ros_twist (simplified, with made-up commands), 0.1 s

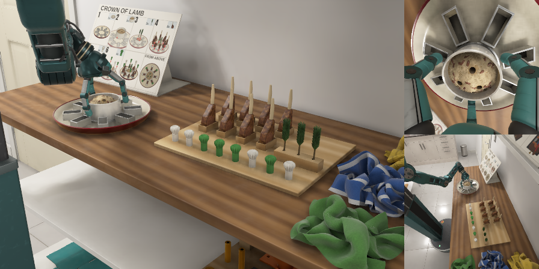R 443 333 912, 12 -8 -99, -71 69 -14, 122, tips 0 -70 152, 60 35 152, -60 35 152. Base. Camera -402 -833 1415, 68 61 -40, 66 -75 -1

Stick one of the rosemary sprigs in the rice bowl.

twist: {linear: {x: 0.000, y: 0.001, z: 0.089}, angular: {x: 0.00, y: 0.00, z: 0.00}}
gripper: {position: 0.116}
thumb: {thumb_x: 0.000, thumb_y: 0.041, thumb_z: 0.000}
index: {index_x: -0.035, index_y: -0.018, index_z: 0.000}
middle: {middle_x: 0.040, middle_y: -0.028, middle_z: 0.000}
cmd_vel: {linear: {x: 0.000, y: 0.000}, angular: {z: 0.00}}
